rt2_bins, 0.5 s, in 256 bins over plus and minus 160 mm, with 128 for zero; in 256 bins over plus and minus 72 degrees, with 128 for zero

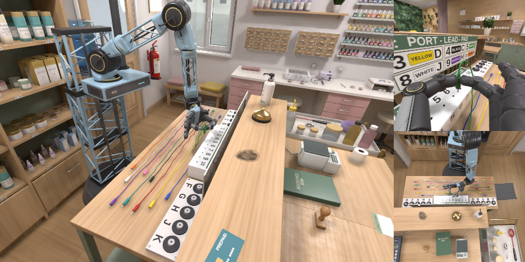R 724 37 154, 75 -66 -7, -66 -75 0, 3, tips 0 -15 158, 30 95 176, 0 11 160, -30 95 176. Camera 1168 -727 682, -46 72 -52, 83 56 4

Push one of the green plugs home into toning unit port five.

0 131 129 127 127 127 130 255 128 128 128 128 128 128 128 128 128 128 128 128
